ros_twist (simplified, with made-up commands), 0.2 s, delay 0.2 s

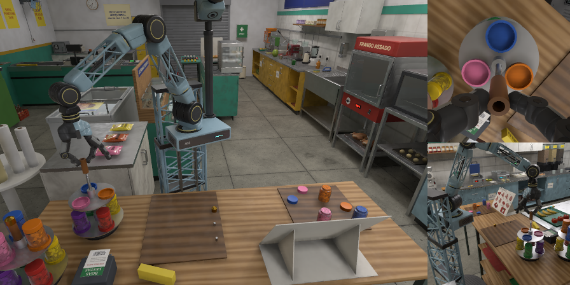R 323 -581 370, -1 0 -100, -19 98 0, 17, tips 0 -21 175, 30 94 176, 0 19 177, -30 94 177. Base. Camera 1375 -521 899, -79 42 -45, 47 88 0

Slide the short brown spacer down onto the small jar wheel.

twist: {linear: {x: 0.000, y: -0.001, z: -0.026}, angular: {x: 0.00, y: 0.00, z: 0.00}}
gripper: {position: 0.002}
thumb: {thumb_x: 0.000, thumb_y: 0.000, thumb_z: 0.000}
index: {index_x: 0.000, index_y: 0.000, index_z: 0.000}
middle: {middle_x: 0.000, middle_y: 0.000, middle_z: 0.000}
ring: {ring_x: 0.000, ring_y: 0.000, ring_z: 0.000}
cmd_vel: {linear: {x: 0.000, y: 0.000}, angular: {z: 0.00}}
